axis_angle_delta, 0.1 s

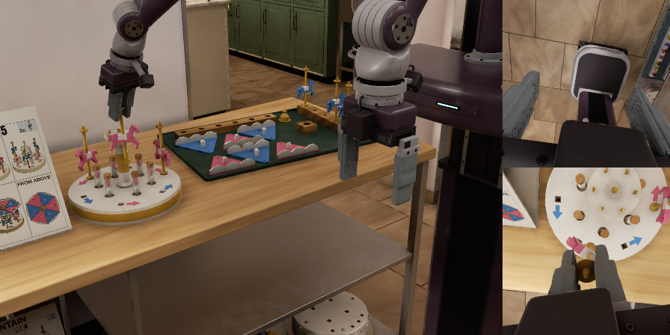R 542 -511 1061, 8 -33 -94, -96 -27 1, 21. L 440 168 1107, 0 0 -100, 0 -100 0, 94. Base. Camera 1020 697 1466, -52 -75 -40, -82 58 -2

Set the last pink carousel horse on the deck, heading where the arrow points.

right position: 2.4 0.4 -4.2; rotation: -0.37 -0.91 0.21 0.7; gripper: 1.2
left position: 0.0 0.0 0.0
